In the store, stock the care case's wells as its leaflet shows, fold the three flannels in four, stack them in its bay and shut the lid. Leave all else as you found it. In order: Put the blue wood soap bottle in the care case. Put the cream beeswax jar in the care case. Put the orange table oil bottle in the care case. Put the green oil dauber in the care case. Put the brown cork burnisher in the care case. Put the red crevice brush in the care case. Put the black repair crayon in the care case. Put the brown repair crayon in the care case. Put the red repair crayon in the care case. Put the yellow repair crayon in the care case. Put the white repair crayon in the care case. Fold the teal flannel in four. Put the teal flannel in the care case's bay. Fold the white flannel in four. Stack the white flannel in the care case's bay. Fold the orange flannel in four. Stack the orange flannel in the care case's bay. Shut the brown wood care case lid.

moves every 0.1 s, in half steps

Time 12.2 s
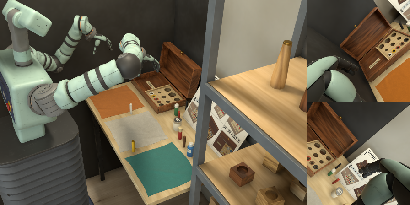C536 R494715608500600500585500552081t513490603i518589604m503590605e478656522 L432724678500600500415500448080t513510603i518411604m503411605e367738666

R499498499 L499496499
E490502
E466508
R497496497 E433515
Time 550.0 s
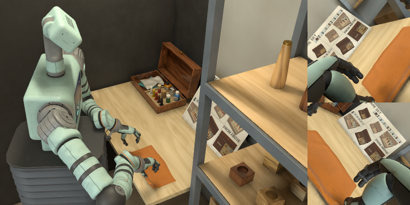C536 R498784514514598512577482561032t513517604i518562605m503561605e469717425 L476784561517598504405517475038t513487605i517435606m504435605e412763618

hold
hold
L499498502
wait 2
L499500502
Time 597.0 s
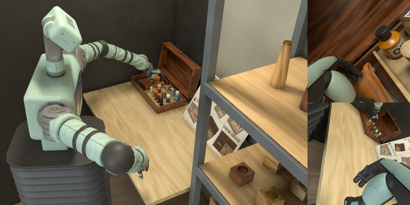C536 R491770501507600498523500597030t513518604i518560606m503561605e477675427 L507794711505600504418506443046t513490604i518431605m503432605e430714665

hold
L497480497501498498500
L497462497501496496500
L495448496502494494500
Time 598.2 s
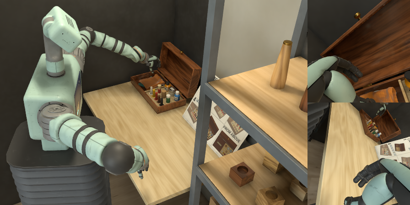C536 R491770501507600498523500597030t513518604i518560606m503561605e477675427 L504765704526596513443526422046t513490604i518431605m503432605e412697671

L493456483501480485500
L494464485500484487500
L493476489501488492500
L496486494
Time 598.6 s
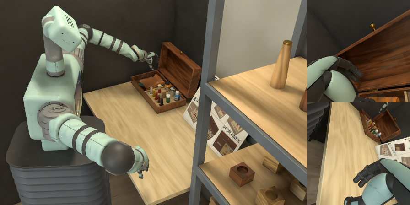C536 R491770501507600498523500597030t513518604i518560606m503561605e477675427 L503758701533593517456531416046t513490604i518431605m503432605e410694671

L499492497501498498500
hold
hold
L503490499498496495500t500496500i500503500m500503500
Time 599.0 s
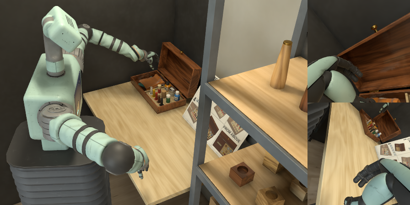C536 R491770501507600498523500597030t513518604i518560606m503561605e477675427 L503757701534592518457532416046t513490604i518431605m503432605e410694671

L507480498498488489500i500502500m500501500
L513472498497484484500t500488499i499507499m500504499
L517466499496482480500t500497500i500503500m500503500
L520464498497478478500t500491499i500506499m500504499
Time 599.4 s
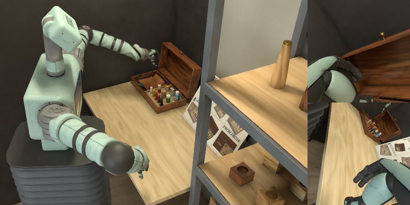C536 R491770501507600498523500597030t513518604i518560606m503561605e477675427 L506752702542589519470534411034t513482604i518437605m503435605e410697671

L520462498496476475500t500503500i500500501m500501500
L520462498496478475500
L522462499498478476500
L523464500496478475500
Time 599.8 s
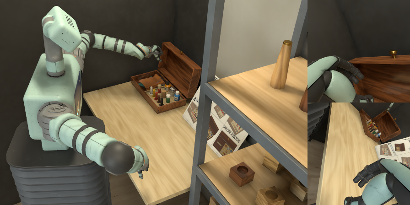C536 R491770501507600498523500597030t513518604i518560606m503561605e477675427 L512744702554580525493534406035t513484604i518437606m503436605e413704670

L527466503496478475500e532532492
L532470507496478475500
L539474511496480475500
L549480517494480475500
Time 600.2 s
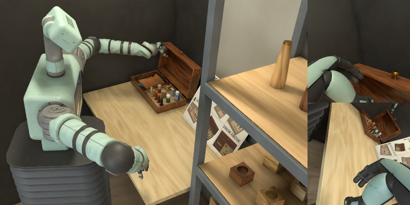C536 R491770501507600498523500597030t513518604i518560606m503561605e477675427 L520738704563571532515529406036t513485604i518436606m503436605e421711667

L556488521494482475500
L554492521495486477500
L547494516496488480500
L536494512497492484500
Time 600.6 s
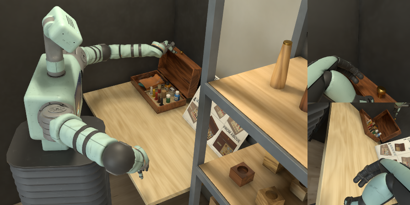C536 R491770501507600498523500597030t513518604i518560606m503561605e477675427 L532737709570561537530521407036t513485604i518436606m503436605e435718662

R496498499 L525494508498494489500e534516480
L511494504e520514486
hold
hold
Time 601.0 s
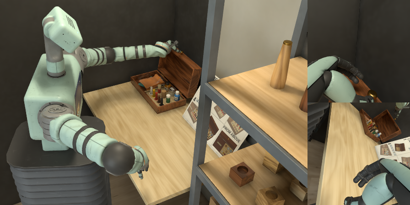C536 R491770501507600498523500597030t513518604i518560606m503561605e477675426 L536736710572558538534518408036t513485604i518436606m503436605e439720659

hold
L498498499
L502500501
L506502500
L506504502
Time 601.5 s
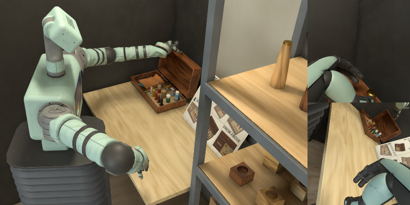C536 R491770501507600498523500597030t513518604i518560606m503561605e477675427 L537737711572558538534518408036t513485604i518436606m503436605e440720659

L506504502
L506502502501500498500
L506502502
L504504501
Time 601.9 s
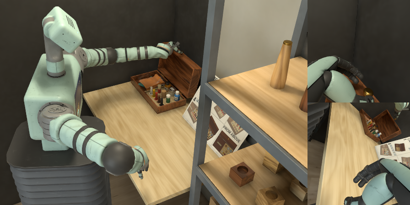C536 R491770501507600498523500597030t513518604i518560606m503561605e477675427 L539739712573557538534518408036t513485604i518436606m503436605e442721658

L504504501
L506502500
L506502502
L506502502
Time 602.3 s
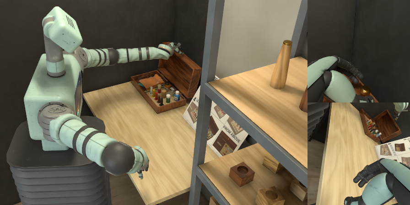C536 R491770501507600498523500597030t513518604i518560606m503561605e477675427 L540740712573557538534518408036t513485604i518436606m503436605e444721656

L504504501
L504502501
L502500501
hold
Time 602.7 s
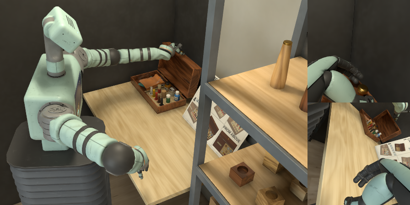C536 R491770501507600498523500597030t513518604i518560606m503561605e477675427 L542742713573557538534518408036t513485604i518436606m503436605e446721656

hold
Li500502499
Lt500496500i500507499m500504500
Li500506500
Lm500504500
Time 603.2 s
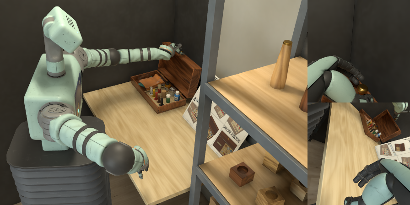C536 R491770501507600498523500597030t513518604i518560606m503561605e477675427 L542742713573557538534518408028t513482604i518442605m504439605e446721656

Lt500497500i500504500m500504500
Lt500497501i500506500m500504501
Lt500497501i500506500m500504501
Lt500496500i500505500m500505500
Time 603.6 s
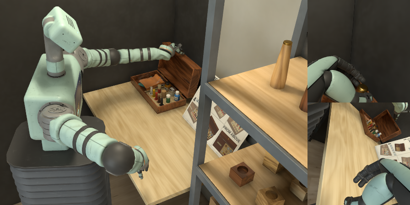C536 R491770501507600498523500597030t513518604i518560606m503561605e477675427 L542742713573557538534518408020t513479605i518448606m504444606e446721656

Lt499495500i500506500m500506500
Lt499495500i500506500m500506500
Lt500495500i500501500m500506500
Lt500498499i500503499m500502499
Lt501492498i500506498m500503498
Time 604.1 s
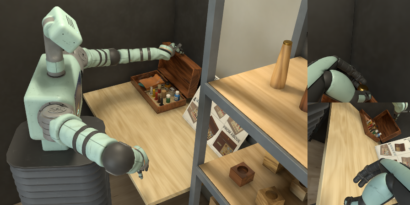C536 R491770501507600498523500597030t513518604i518560606m503561605e477675427 L542741713573557538534518408013t513476605i518451606m503448607e446721656

Lt501487495i499510496m500505497
Lt501489497i499508497
Lt501488497m500507498
Lt500488497m501508497
Lt500487496i500506498
Lt500486495i500507497m501509496
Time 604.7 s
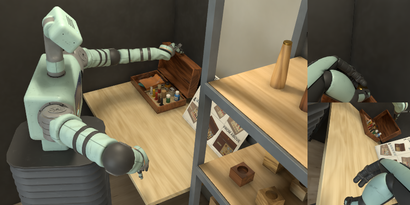C536 R491770501507600498523500597030t513518604i518560606m503561605e477675427 L542741713573557538534518408008t514472604i518456605m503448606e446721656

Lt500485495i499508497m501510496
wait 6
L498496499
hold
hold
hold
Lt500488496i500505498m500509496
Lt500495499i500502500m500503499
Lt500501500i500499500m500499500
Lt500501500i500498500m500499500
Lt500502500i500497500m500498500
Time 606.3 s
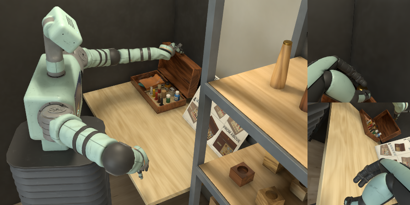C536 R491770501507600498523500597030t513518604i518560606m503561605e477675427 L542741713573557538534518408011t513474604i517455605m504446606e446721655

Lt500502500i500497500m500498500
Lt500505499i500493500m500495499
Lt500506500i500486500
Lt500504500i500485500m500497499
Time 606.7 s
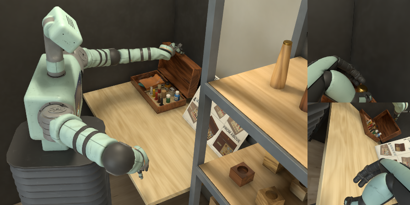C536 R491770501507600498523500597030t513518604i518560606m503561605e477675427 L542741713573557538534518408023t513479604i517446605m504442605e446721655

Lt500501501i500491501
Li500498501
Lt500499500i501502501m500501500
hold
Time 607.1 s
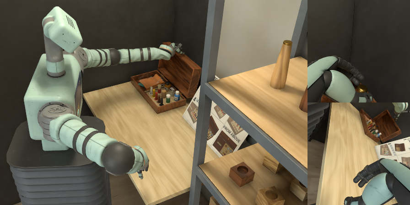C536 R491770501507600498523500597030t513518604i518560606m503561605e477675427 L542741713573557538534518408025t513479605i518441606m504441605e446721655

hold
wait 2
L497498497
L497502497
L497502497
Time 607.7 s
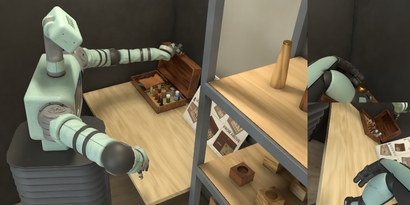C536 R491770501507600498523500597030t513518604i518560606m503561605e477675427 L542742713573557538534518408024t513479604i518442606m504442605e446721655

L497502497
L497500497
hold
hold
L498496499t500495500i500506500m500505500
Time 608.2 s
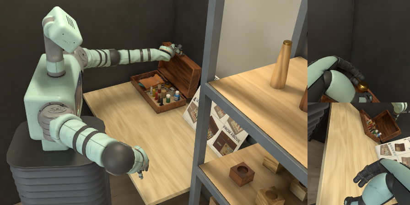C536 R491770501507600498523500597030t513518604i518560606m503561605e477675427 L542743713573557538534518408024t513479604i518442606m504442605e446721655

hold
Li500507500m500505500
Lt500496500i500507500m499505500
Lt500496500i499502499m499505500
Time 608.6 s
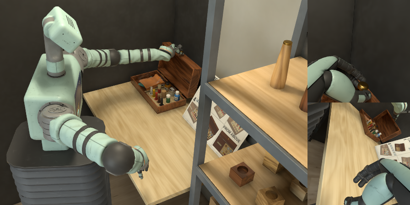C536 R491770501507600498523500597030t513518604i518560606m503561605e477675427 L542743713573557538534518408014t513475605i518447607m503449605e446721655

Lt500501500m500505500
Lm500505500
L497496497m500505500
Lt500492498i500506499m500501499
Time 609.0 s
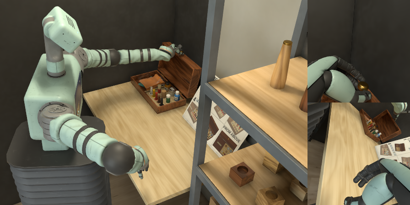C536 R491770501507600498523500597030t513518604i518560606m503561605e477675427 L542743713573557538534518408013t513476605i517447606m503453606e446721655

Lt501486496i500509497m500503497
Lt501481494i500513496m501504497
Lt502484495
Li499512496
Lm500505498
hold
Lt503485495m500504498
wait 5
Lt504485495
hold
hold
L495494496
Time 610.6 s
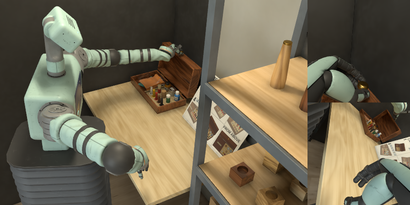C536 R491770501507600498523500597030t513518604i518560606m503561605e477675426 L542743713573557538534518408008t512472604i518448605m504453605e446721655

L492492493
L488490492
L488490492
L488490492t505485495i499513496m500503499
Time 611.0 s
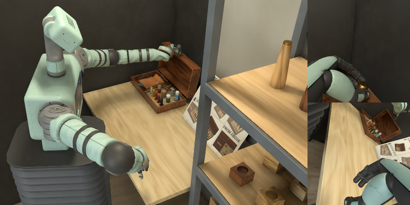C536 R491770501507600498523500597030t513518604i518560606m503561605e477675426 L540743712573557538534518408008t512472604i518448605m504453605e444722656

L486490491
L486492491
L489492490
L489492490
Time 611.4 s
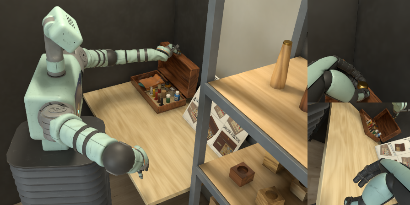C536 R491770501507600498523500597030t513518604i518560606m503561605e477675426 L538742711573557538534518408007t513471604i518449606m503453605e441723657

L488492492e495512496
L488492492
L488492492
L486492491
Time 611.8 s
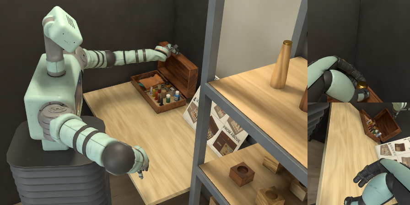C536 R491770501507600498523500597030t513518604i518560606m503561605e477675426 L536742710573557538534518408007t512471604i518449606m503453605e439724657

L486492491e495514496
L488492492e496516494
L488492492e495512496
L489492490
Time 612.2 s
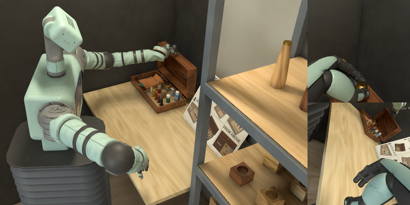C536 R491770501507600498523500597030t513518604i518560606m503561605e477675426 L534741709573557538534518408007t512470604i518449606m503453605e437727656

L488492492t506486495i499512495
L486492491
L486492491
L486492491
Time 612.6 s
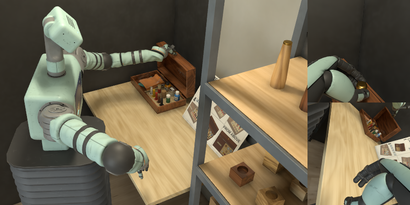C536 R491770501507600498523500597030t513518604i518560606m503561605e477675426 L531741708573557538534518408007t512471604i518449605m503453605e434728657

L488492492
L488492492500498500500
L486492491t508485494m500503499
L486494491
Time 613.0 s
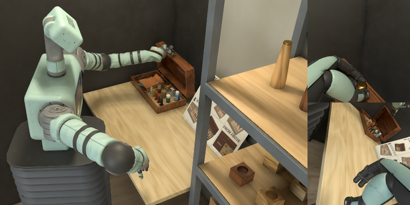C536 R491770501507600498523500597030t513518604i518560606m503561605e477675426 L529741706572557539534519408007t512471604i517450605m503453605e432729657

L486494491
L487494489e494512494
L489494490e494514492
L488494492e494510494
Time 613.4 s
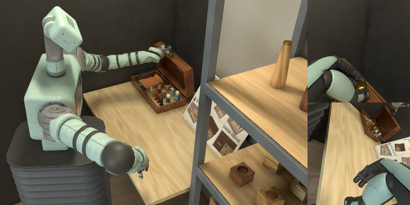C536 R491770501507600498523500597030t513518604i518560606m503561605e477675426 L527741705572557539534519408008t512471604i517450605m503452605e430731656

L488494492e493510496
L486494491e493512496
L486494491e494512494
L488494492e494510494
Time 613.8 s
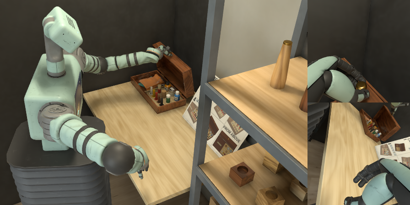C536 R491770501507600498523500597030t513518604i518560606m503561605e477675426 L525741704572557539534519408008t512472604i517450605m503452605e428734655

L488494492
L487494489
L487494489t509484494m500502499
L486494491
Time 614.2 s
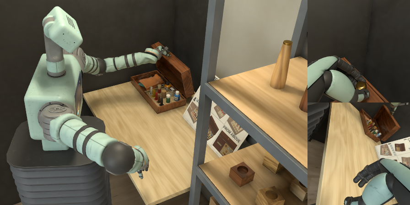C536 R491770501507600498523500597030t513518604i518560606m503561605e477675426 L523741703572557539534519408007t512471604i517450605m503452605e426735655

L488494492
L488494492
L486494491
L486498491t496491497i500504499m500504498
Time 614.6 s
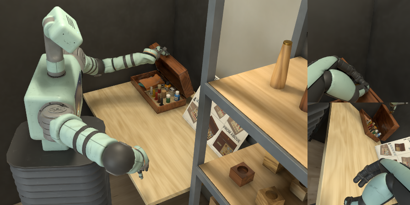C536 R491770501507600498523500597030t513518604i518560606m503561605e477675426 L520741701572557539534519408000t519463601i517456603m503453605e424736655

L487498494t495497500i500501500m500503499
L489498494t495496499i500503499m500503498
L490498492t497498499i500502499m501501499
L490498492t498500500i500501500m500501500e496510492
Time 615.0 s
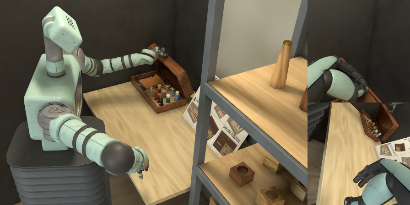C536 R491770501507600498523500597030t513518604i518560606m503561605e477675427 L518741700572557538534518408000t515463602i517454604m503455604e422737654

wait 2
Lt499499500
hold
Lt499501500i500499500m500499500
Lt499510502i501492501m500492501
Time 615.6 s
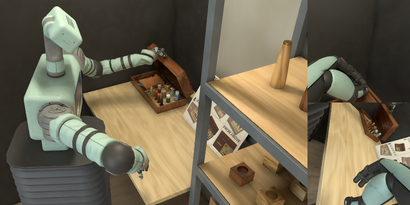C536 R491770501507600498523500597030t513518604i518560606m503561605e477675427 L518741700572557538534518408000t514465603i517453604m503454605e422738653

Lt499518502i501485501m500485501
Lt499519502i501484501m500484501
L498496499i500489500
Lt500507500
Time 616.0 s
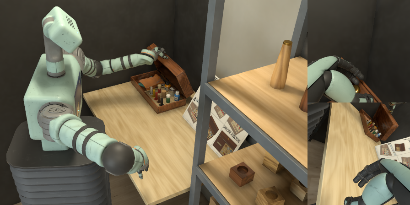C536 R491770501507600498523500597030t513518604i518560606m503561605e477675427 L518741700572557538534518408033t513484605i518437605m503438606e422738653

hold
hold
hold
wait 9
L497494497501502504500
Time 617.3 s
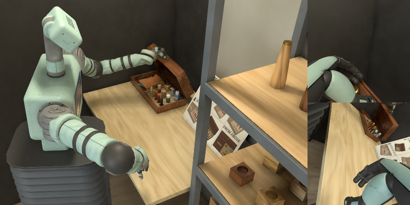C536 R491770501507600498523500597030t513518604i518560606m503561605e477675427 L518741700572558538534519408035t513485605i518437605m503437606e422738653

L493492496501506511500
L491490495503510516500
L489488494503512522500
L489488494504514525500
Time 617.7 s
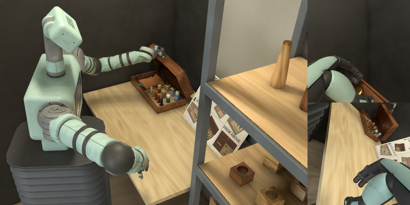C536 R491770501507600498523500597030t513518604i518560606m503561605e477675427 L516740699566567534524525406035t513485605i518437605m503437606e420735656

L491490495506518525500
L492492497507520522500
L494494498508522520500e481464525
L496494499510524520500
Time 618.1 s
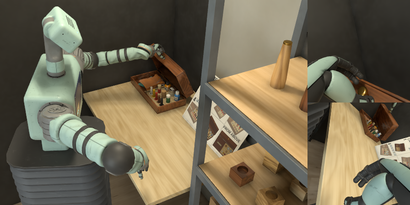C536 R491770501507600498523500597030t513518604i518560606m503561605e477675427 L515740699559576529504533406035t513485605i518437605m503437606e416729660

L498494499511524518500
L500494500511524517500
L501494498511526518500
L499494497511524518500
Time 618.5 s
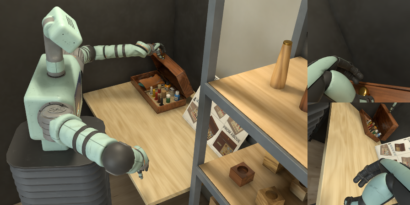C536 R491770501507600498523500597030t513518604i518560606m503561605e477675427 L515740699553581525481540410035t513485605i518437605m503437606e413721665

L498496499511524517500
L498496499511526517500
L498496499511526518500e493452515
L500496500511524517500
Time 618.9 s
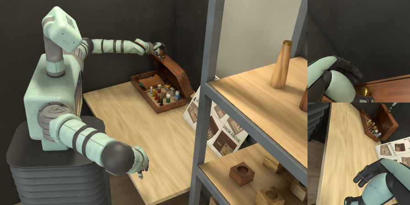C536 R491770501507600498523500597030t513518604i518560606m503561605e477675427 L515740699546586523459543420035t513485605i518437605m503437606e410712668

L501496498509524516500
L501500498510524514500
L503500499509522511500
L503502499506520508500
